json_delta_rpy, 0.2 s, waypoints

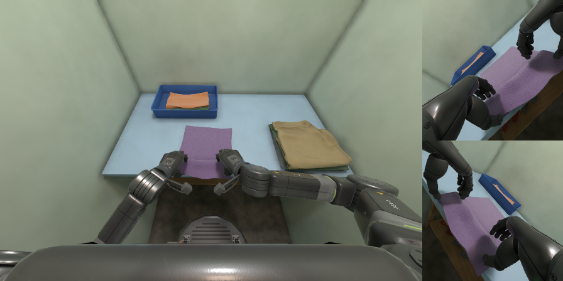R 349 -51 46, 20 9 -97, 89 40 22, 47, tips 15 16 124, 21 78 125, 3 78 125, -13 78 122, -28 81 109. L 343 124 45, 21 -5 -98, -95 22 -22, 48, tips 15 -16 125, 22 -78 125, 4 -78 125, -12 -79 122, -28 -81 109. Base. Head 0 52. Camera 78 0 594, 60 0 -80, 0 -100 0

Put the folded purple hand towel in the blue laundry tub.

{"right": {"position": {"x": 7.3, "y": -5.5, "z": 25.3}, "thumb": {"thumb_x": 0.2, "thumb_y": 0.2, "thumb_z": 0.0}, "index": {"index_x": 0.0, "index_y": 0.2, "index_z": 0.0}, "middle": {"middle_x": 0.0, "middle_y": 0.1, "middle_z": 0.0}, "ring": {"ring_x": 0.1, "ring_y": -0.4, "ring_z": 0.0}, "little": {"little_x": 0.0, "little_y": 0.2, "little_z": 0.0}}, "left": {"position": {"x": 10.4, "y": -0.2, "z": 25.7}, "rotation": {"roll": 0.0, "pitch": -0.5, "yaw": 0.0}, "thumb": {"thumb_x": 0.2, "thumb_y": 0.3, "thumb_z": 0.0}, "index": {"index_x": 0.0, "index_y": -0.2, "index_z": 0.0}, "middle": {"middle_x": 0.0, "middle_y": -0.1, "middle_z": 0.0}, "ring": {"ring_x": 0.0, "ring_y": -0.2, "ring_z": 0.0}, "little": {"little_x": 0.0, "little_y": -0.2, "little_z": 0.0}}, "base": {"forward": 0.5, "left": 0.0, "turn_left": 0.0}}
